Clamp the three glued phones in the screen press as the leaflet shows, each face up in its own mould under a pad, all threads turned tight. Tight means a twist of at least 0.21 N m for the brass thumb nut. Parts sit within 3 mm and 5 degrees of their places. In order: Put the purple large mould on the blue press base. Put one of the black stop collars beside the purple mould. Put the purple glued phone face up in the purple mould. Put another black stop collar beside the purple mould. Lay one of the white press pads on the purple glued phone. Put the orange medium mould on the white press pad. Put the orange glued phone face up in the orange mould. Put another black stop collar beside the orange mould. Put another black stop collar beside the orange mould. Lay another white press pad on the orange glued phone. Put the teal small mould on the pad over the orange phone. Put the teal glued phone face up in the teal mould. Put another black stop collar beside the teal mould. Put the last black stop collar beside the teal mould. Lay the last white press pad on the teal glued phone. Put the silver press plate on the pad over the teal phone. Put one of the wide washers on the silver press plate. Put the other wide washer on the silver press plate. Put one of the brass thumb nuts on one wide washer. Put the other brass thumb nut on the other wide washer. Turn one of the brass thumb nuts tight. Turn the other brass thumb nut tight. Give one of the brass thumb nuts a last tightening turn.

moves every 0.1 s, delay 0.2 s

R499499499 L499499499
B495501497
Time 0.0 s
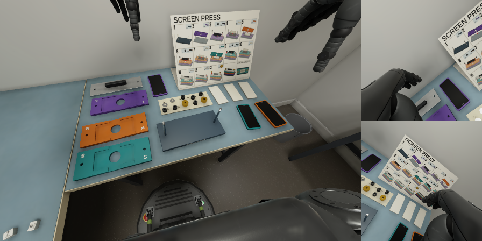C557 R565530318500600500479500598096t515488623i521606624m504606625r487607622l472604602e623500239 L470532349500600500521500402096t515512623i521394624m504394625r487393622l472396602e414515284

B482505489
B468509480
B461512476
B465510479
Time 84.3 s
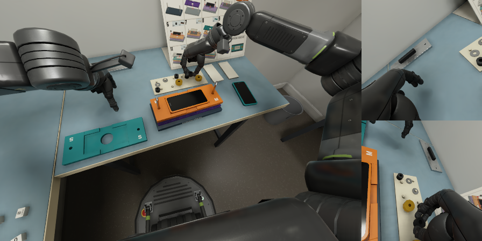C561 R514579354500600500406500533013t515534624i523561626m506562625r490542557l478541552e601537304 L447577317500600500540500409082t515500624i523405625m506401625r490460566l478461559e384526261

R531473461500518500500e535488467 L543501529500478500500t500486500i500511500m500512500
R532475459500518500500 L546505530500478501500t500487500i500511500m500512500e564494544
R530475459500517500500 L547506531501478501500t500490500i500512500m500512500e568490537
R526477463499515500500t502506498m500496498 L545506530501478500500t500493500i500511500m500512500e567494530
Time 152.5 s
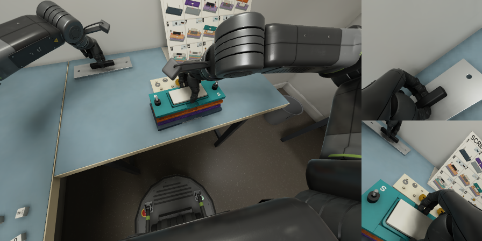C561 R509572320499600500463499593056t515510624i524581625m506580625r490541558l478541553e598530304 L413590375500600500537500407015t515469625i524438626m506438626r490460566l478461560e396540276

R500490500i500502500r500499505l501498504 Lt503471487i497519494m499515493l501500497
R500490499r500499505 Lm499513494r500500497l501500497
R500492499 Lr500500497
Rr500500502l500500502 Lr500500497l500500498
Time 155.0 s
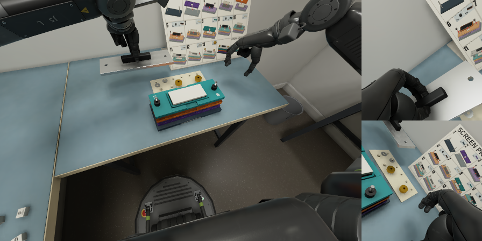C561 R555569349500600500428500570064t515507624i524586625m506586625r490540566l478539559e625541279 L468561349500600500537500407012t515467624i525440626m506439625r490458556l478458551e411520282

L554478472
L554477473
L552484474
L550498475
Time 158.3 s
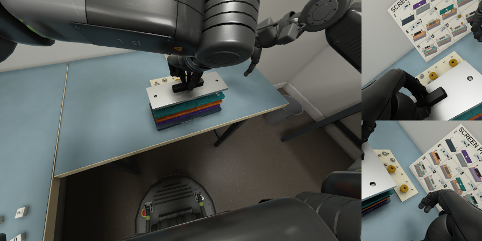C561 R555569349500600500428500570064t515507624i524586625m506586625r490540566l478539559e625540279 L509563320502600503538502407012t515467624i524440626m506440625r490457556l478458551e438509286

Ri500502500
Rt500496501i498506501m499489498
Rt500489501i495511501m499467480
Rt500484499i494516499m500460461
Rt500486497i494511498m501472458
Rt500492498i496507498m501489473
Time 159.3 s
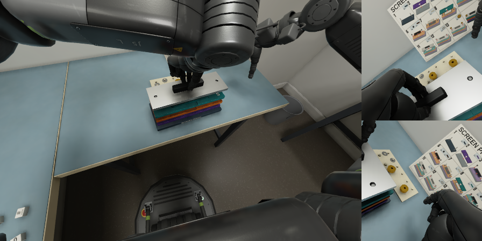C561 R555569349500600500428500570071t515488623i516605624m506543579r490540566l478539559e625540278 L509563320502600503538502407012t515467624i524440626m506440625r490457556l478458551e438509286

L499501499
L499504499
L499505498
L500505498t503485495i498509497m500506498
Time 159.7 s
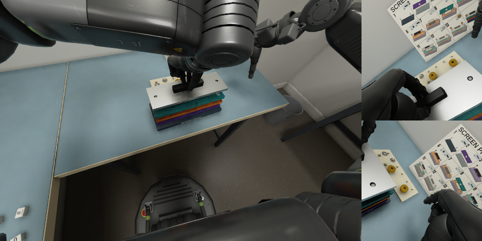C561 R555569349500600500428500570071t515488623i516606624m506543574r490540566l478539559e625540279 L508564320502600503538502407012t515467624i524440626m506440625r490457556l478458551e438510286

L500503498t499500500i500501500m500501500
L499501499t500501500i500499500m500499500
Lt500501500i500498500m500498500
L499496499t500501499i500498499m500498499
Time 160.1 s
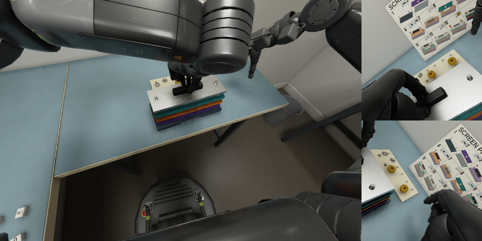C561 R555569349500600500428500570071t515488623i516606624m506543574r490540566l478539559e625540278 L509566320502600503538502407014t515468624i524440626m507439625r490457556l478458551e438511287

L499490499t500502500i500497500m500497500
R494497499500502500500t500505501i499495501 L497479498500503500500t500506500i500493500m500494500r500500503l500502503
R485495499500504500500t500510501i499489501 L494469496500507500500t500504500i500495499m500496500r500501504
R470491499500508500500t500512501i500488501 L483470490500512500500t500502500i500497499r500503505l501502506
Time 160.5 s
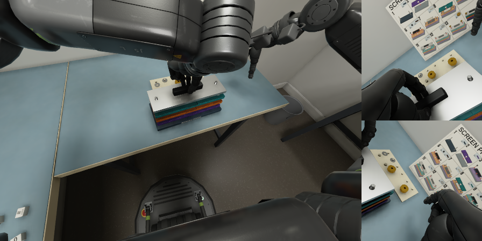C561 R555569349500600500428500570071t515488623i516606624m506543574r490540566l478539559e625540279 L509565320502600503538502407018t515471624i524437626m507437625r490457556l478458551e438510287

R454487500500512500500t500511499i500487495 L466483482500516500500r500502505
R442484500500515500500t500511494i500487488 L452497475500519501500r500500504
R435483500501517500500t500512486i501487483 L446503472499520501500r500499503l500500502
R435483500501517500500t501511484i502490487e457480540 L446503471499520501500r500500502l500500502
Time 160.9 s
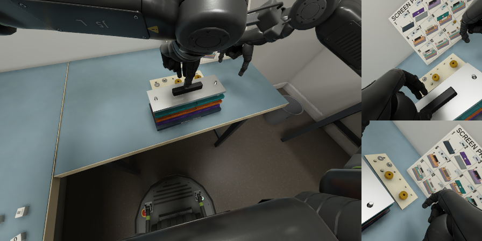C561 R546567349500600500435500576051t515501624i515591624m506543574r490540566l478539559e621538284 L503556317502600502525502403027t515474624i524432625m507433625r490460562l479461556e429507283

R436483500501517500500t501509488i501491494e451475538 L448502472499520500500r500500502
R437483500500517500500i500497499 L448503472499520501500
R436483500500517501500t500503498i500496500 L448504472499520501500r500500501l501500501
R436484500500518501500t500505499i500498500 L447503472499519501500
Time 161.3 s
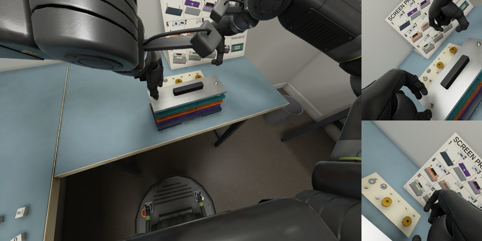C561 R523561349500600500452500588029t516515609i517575608m506543574r490540566l478539559e606531299 L484557307502600502500502400026t515474624i524432625m507433625r490459565l478461559e404512274

R436487500500519500500t500502499i500497499r500500499 L448503472499519500500
R439495499500520500500t500501500i500499500r500500499e430481518 L448503472500520501500e449531432
R445508499500521500500i500499500e433488513 L449503472500520501500e457531427
R456525500501521500500t500502500i500497500m500500498r500500499l501500499 L456502476500517501500e468526434
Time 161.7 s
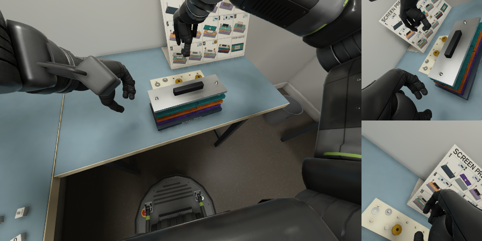C561 R499555350500600499474501596022t516520606i517571608m506543574r490540566l478539559e582523310 L465559296501600501475501403026t515474624i524432625m507433625r490459566l479461559e381522256

R468541500501521500500t500501500i500501500m500501500r500500501l501500500 L468501482499513501500
R482553500501520501500t501502500m500500501r500500501 L481501490499508501500
R493559500500519501500
R499554500500516501500e484524505
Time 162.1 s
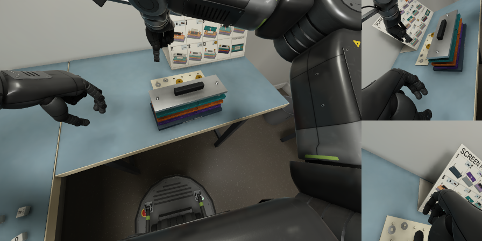C561 R482563350501600500500500600020t516521606i517569607m506543573r490540565l479539559e561522315 L448560288500600501454501411026t515474624i524432625m507433625r490459566l479461559e369532232

R501542499500512500500 L501498499
R501524499501507500500
R501511499
R501502499500501500500
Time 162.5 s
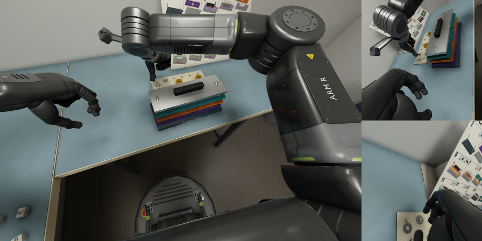C561 R479583350500600500522500598020t517522606i517572608m506543575r490540566l479539559e553531316 L446561287500600500451500413026t515474624i524432625m507433625r490459566l479461559e368533229

hold
R501499499
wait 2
L503499499
R502499500
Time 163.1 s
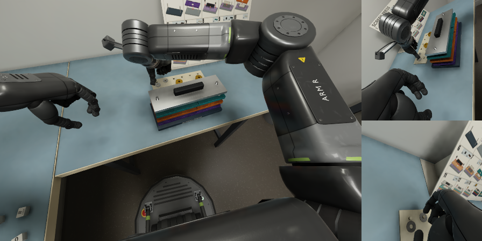C561 R479587350500600500525500597020t517522606i517572608m506543575r490540566l479539559e552532317 L446561287500600500451500413026t515474624i524432625m507433625r490459566l479461559e368533229

L503499499
hold
hold
hold
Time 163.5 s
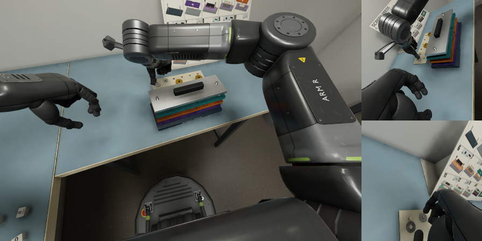C561 R480587350500600500525500597020t517522606i517572608m506543575r490540566l479539559e552532317 L446561287500600500451500413026t515474624i524432625m507433625r490459566l479461559e368533229

R501503498
R501509498
R501516498
R501519498
R501518498
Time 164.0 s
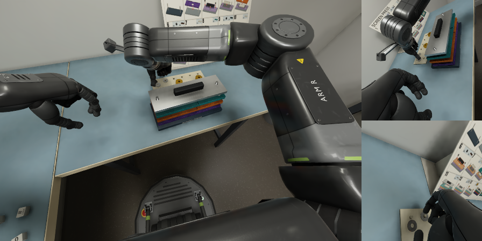C561 R480589350500600500525500597020t517522606i517572608m506543575r490540566l479539559e552533317 L446561287500600500451500413026t515474624i524432625m507433625r490459566l479461559e368533229

R501514498t500503500i500497500
R501509499t500505500i500495500
R501506499
Ri500495500
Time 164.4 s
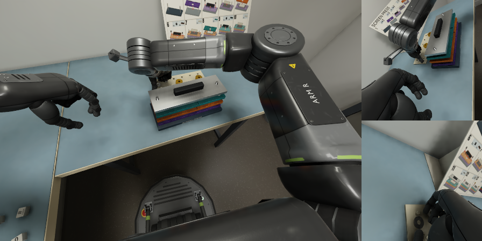C561 R480596349500600500525500597018t517524606i517570608m506543575r490540566l479539559e552537317 L446561287500600500451500413026t515474624i524432625m507433625r490459566l479461559e368533229

Ri500495500
Rt500501500
Rt501502500i501495500
Rt501503500i501495500
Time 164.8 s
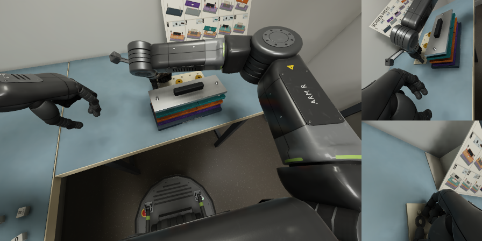C561 R480597350500600500525500597012t517527606i517565608m506543574r490540566l479539559e552538317 L446561287500600500451500413026t515474624i524432625m507433625r490459566l479461559e368533229

Rt500504500
Rt500500499i500499500
Rt500502498i500497498m500500498r500500499l500500499
Rt500503498i500496498m500500497r500500497l500500497
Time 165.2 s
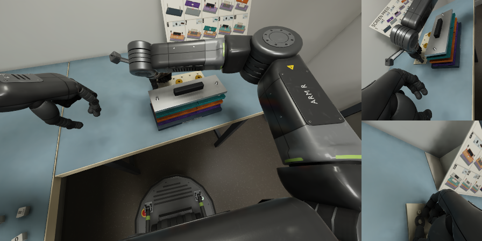C561 R480597350500600500525500597009t517529607i518562608m506543574r490540566l479539559e552538317 L446561287500600500451500413026t515474624i524432625m507433625r490459566l479461559e368533229

Rm500500497
Rm500500497r500500497
Rm500500497r500500497l501501497
Rm500500497
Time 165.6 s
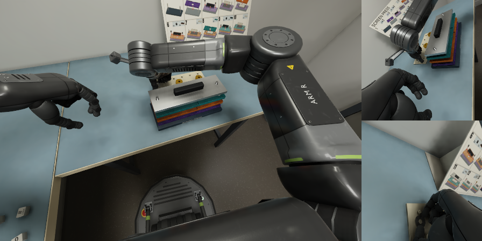C561 R480597349500600500525500597008t517530607i518562608m506543571r490540563l479539557e552538317 L446561287500600500451500413026t515474624i524432625m507433625r490459566l479461559e368533229

R501497500m500500497r500500497
R501494500m500500497r500501497l500501498
R501485500500499500500m500500497
R501475499500497500500t500501499m500501498r500501499e504486499
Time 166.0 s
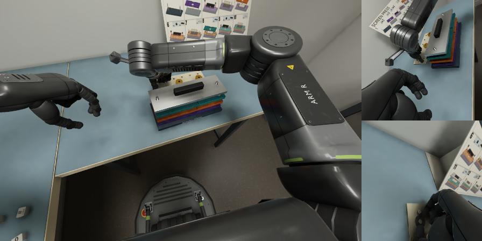C561 R480597349500600500525500597008t517530607i518563608m506543568r490540560l479540554e552538317 L446561287500600500451500413026t515474624i524432625m507433625r490459566l479461559e368533229

R501463498500492500500m500501500r500501500e509479498
R502454498500485500500l500500501e515476497
R502452492500481500500i501496499m500500501e519477496
R504456483500479500500e523479495
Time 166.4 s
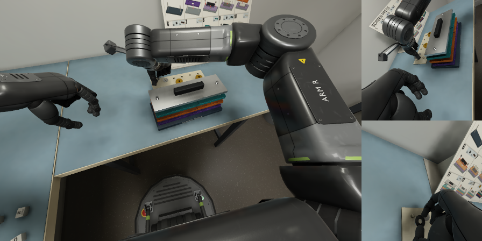C561 R480587349500600500518500598009t517530607i518562608m506544566r490541559l479541553e554533317 L446560286500600500451500413026t515474624i524432625m507433625r490459566l479461559e368533229

R505466470500479500500e524483495
R507473459500478501500e526488495
R508480451500478501500e525491495
R509482448500478500500t500502499i500496498e524490494 L501499500
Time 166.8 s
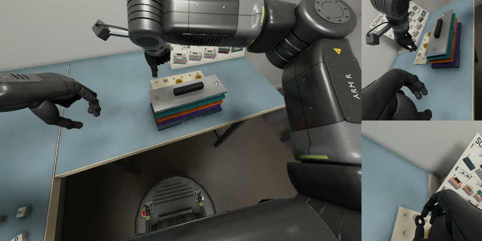C561 R481572342500600500492500600008t517530607i518562608m506544566r490542559l478541554e561526315 L446560287500600500451500413026t515474624i524432625m507433625r490459566l479461559e368533229

R509483447500479500500
R508483447500479500500t500503498m500500499l500500499
R507486454499482500500i501495497r500501499
R506489465499486500500
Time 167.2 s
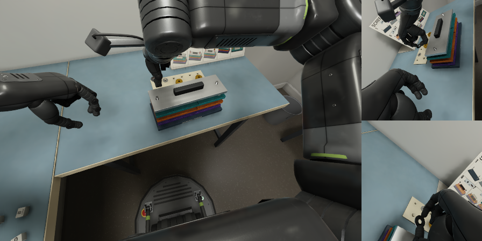C561 R484565323500600501464499593008t517530607i518562608m506544566r490542559l478541554e570522313 L446560287500600500451500413026t515474624i524432625m507433625r490459566l479461559e368533229

R504493479499491500500m500500499
R502496490
hold
R501499499
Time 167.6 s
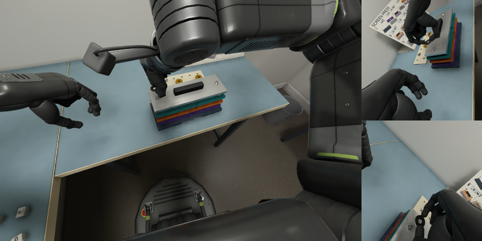C561 R485562311500600500449500586008t517530607i518562608m506544565r490542558l478541553e574520312 L446561287500600500451500413026t515474624i524432625m507433625r490459566l479461559e368533229

hold
R501500499
R502506499
R502512499
R503517499
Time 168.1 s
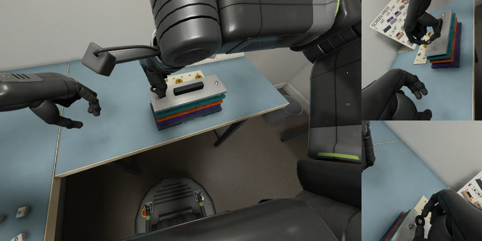C561 R485562311500600500449500586008t517530607i518562608m506544565r490542558l478541553e575520312 L446561287500600500451500413026t515474624i524432625m507433625r490459566l479461559e368533229

R503517499
R502513499
R501508499
R501504499e501500500
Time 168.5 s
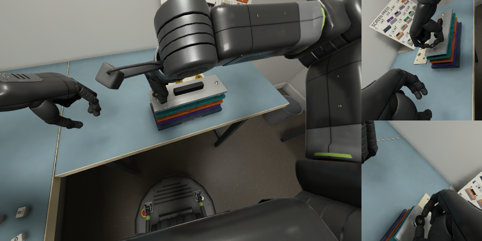C561 R486568311500600500449500586008t517530607i518562608m506544565r490542558l478541553e575523313 L446561287500600500451500413026t515474624i524432625m507433625r490459566l479461559e368533229

R501503499
hold
R501500499
hold
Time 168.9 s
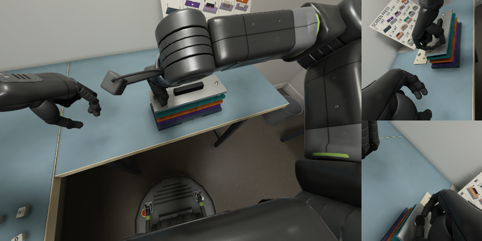C561 R486571311500600500449500586008t517530607i518562608m506544565r490542558l478541553e575524313 L446561287500600500451500413026t515474624i524432625m507433625r490459566l479461559e368533229

hold
R501501499
R501502499t500502499i501496499
R501503499t500501500i500499500
R501502499t500499500i500501500
Rt500498500i500502500
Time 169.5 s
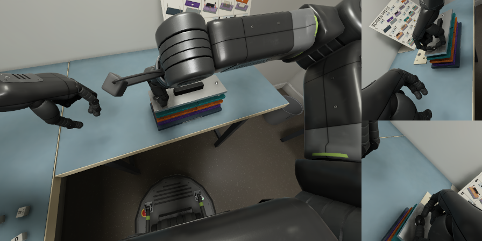C561 R486571311500600500449500586008t517530607i518562608m506544565r490542558l478541553e575525313 L446561287500600500451500413026t515474624i524432625m507433625r490459566l479461559e368533229

R501499499t500497500i500503500
R501493499t499494501i499507499m500499504r500499502l500500502
R501485500t500499500i500503500m500500506r500498503l500500503
R501470500500502500500t499496499i499506499m500500506r500499503l500499503
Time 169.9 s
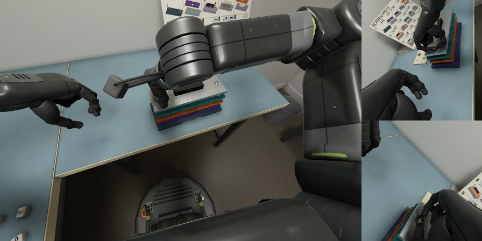C561 R486572311500600500449500586011t517528607i518564608m506544565r490542558l478541553e575525313 L446561287500600500451500413026t515474624i524432625m507433625r490459566l479461559e368533229

R502462503500504500500t500497499m500500505l500500503
R502472517500506500500i499503500m500500504r500500502
R502492534500507500500l500500502e503499499
R503512547500507500500r500500502
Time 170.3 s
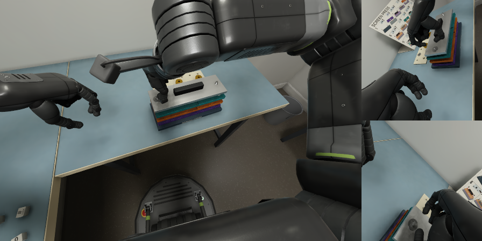C561 R486563311500600500451500587019t517523606i517571607m506544571r490541561l478540556e575521312 L446561287500600500451500413026t515474624i524432625m507433625r490459566l479461559e368533229

R504522551500507500500r500500502
R504526550501506500500l501500501
R503527550501506500500r500499503l501499502
R503527549501506500500r500500502l501499501e496518505
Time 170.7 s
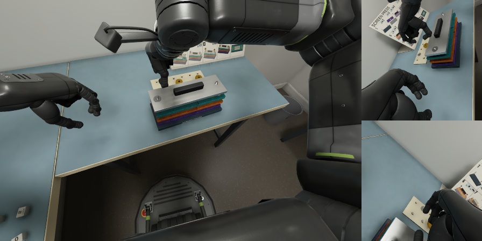C561 R486564326500600499458501591021t517522606i517572608m506544574r490541564l478540558e576523313 L446561287500600500451500413026t515474624i524432625m507433625r490459566l479461559e368533229

R502527549501507500500r500500501e494516505
R502528547501506500500e492517505
R502529542501506501500e493516504
R503527528501505501500e494515503
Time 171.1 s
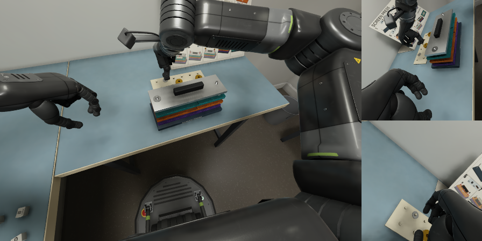C561 R487575345501600499466501594021t517522606i517572608m506544574r490541566l479539559e575530314 L446560287500600500451500413026t515474624i524432625m507433625r490459566l479461559e368533229

R502521514501504501500
R501512503
R500505500
R500500499500500500500 L501499499
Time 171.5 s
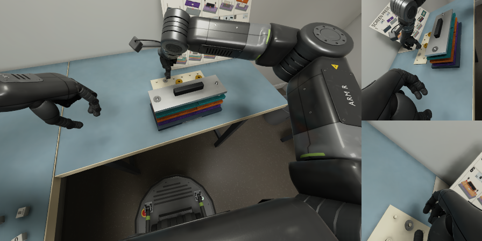C561 R487586357500600500473500596021t517522606i517572608m506544574r490541566l479539559e572536316 L446561287500600500451500413026t515474624i524432625m507433625r490459566l479461559e368533229

hold
hold
R501503499
R500508499
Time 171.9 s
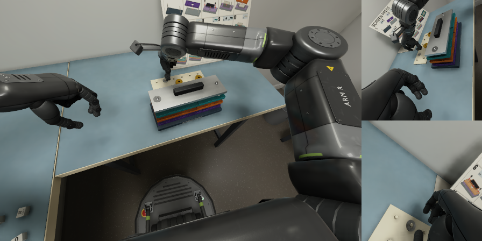C561 R487587357500600500473500596021t517522606i517572608m506544574r490541566l479539559e572537316 L446561287500600500451500413026t515474624i524432625m507433625r490459566l479461559e368533229

R500516498
R500519498
R501518498
R501513499t500503500i500497500
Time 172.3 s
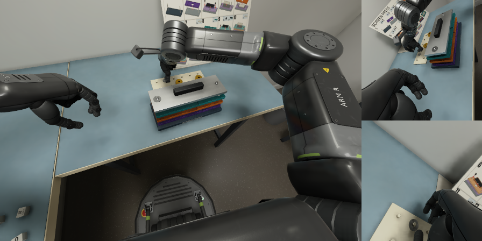C561 R487591357500600500473500596021t517522606i517572608m506544574r490541566l479539559e572538316 L446561287500600500451500413026t515474624i524432625m507433625r490459566l479461559e368533229

R501509499t500505500i500495500
R501506500i500495500
Ri500495500
Rt500502500i500495500
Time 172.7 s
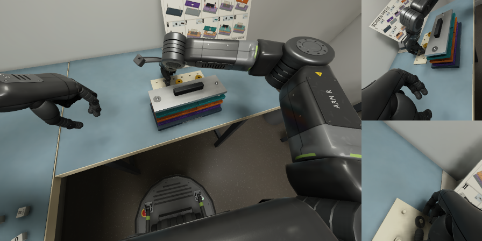C561 R487596357500600500473500596016t517525607i517568608m506544574r490541566l479539559e572542316 L446561287500600500451500413026t515474624i524432625m507433625r490459566l479461559e368533229

Ri501495500
Rt501502500i501495500
Rt501503500i501495500
Rt500504500i500499500
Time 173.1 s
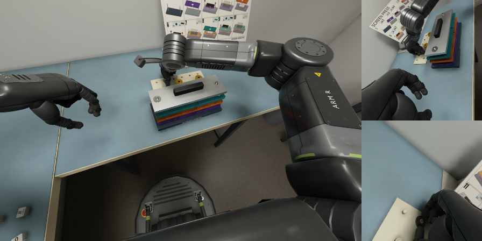C561 R487597357500600500473500596010t517528607i518563608m506544574r490541566l479539559e572542316 L446561287500600500451500413026t515474624i524432625m507433625r490459566l479461559e368533229

Rt500501499i500498498
Rt500503498i500495497m500500497r500500497l500500498
Ri501495497
Rt500504498i501494498m500500497l501500497
Rm500500497r500500497
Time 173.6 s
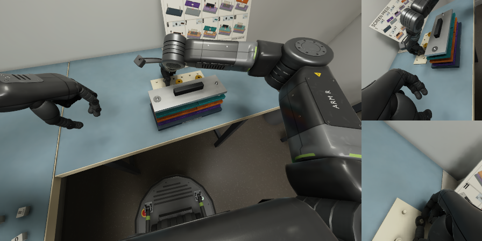C561 R487597357500600500473500596009t517529607i518563608m506544572r491541564l479539558e572542316 L446561287500600500451500413026t515474624i524432625m507433625r490459566l479461559e368533229

Rm500500497l501501498
Rm500500497r499500497l500500498
R501497499
R501494499m500500497r500501497l500500498
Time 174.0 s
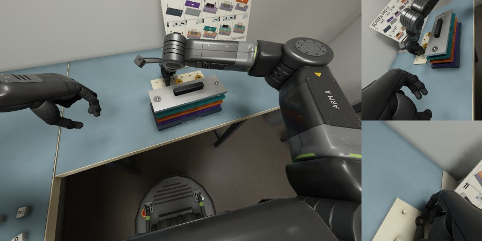C561 R487596357500600500473500596009t517529607i518563609m506544569r491540561l479540555e572542316 L446561287500600500451500413026t515474624i524432625m507433625r490459566l479461559e368533229

R501486499500499500500
R501477499500498500500e501487499
R501465499500494500500m500501499r499501499l500501499e504481498 L502494499t500506500i500494500m500494500
R502454498500489500500e509477496 L503485500t500507500i500493500m500492500
